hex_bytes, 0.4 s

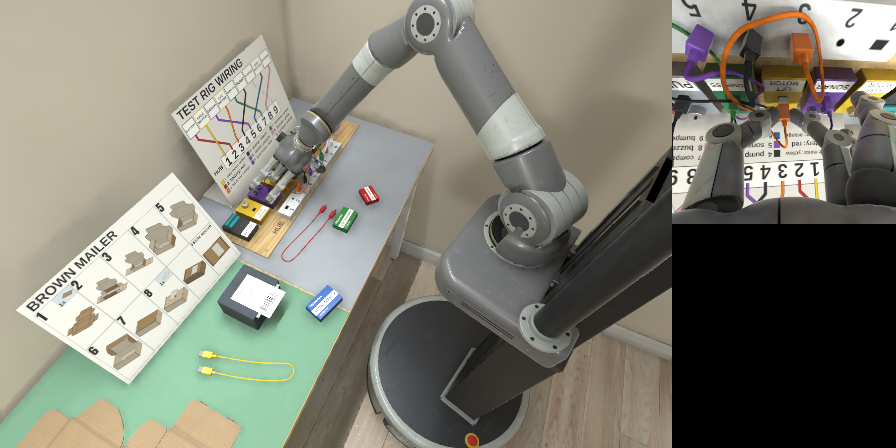R -182 909 844, -52 84 16, -41 -8 -91, 8, tips 0 -17 175, 30 95 176, 0 15 178, -30 96 176. Base. Camera 1777, 0 82 58, 100 0 0

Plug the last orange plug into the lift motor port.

82D7F184F800800800FFF800800800800800800800800800800800800800800800
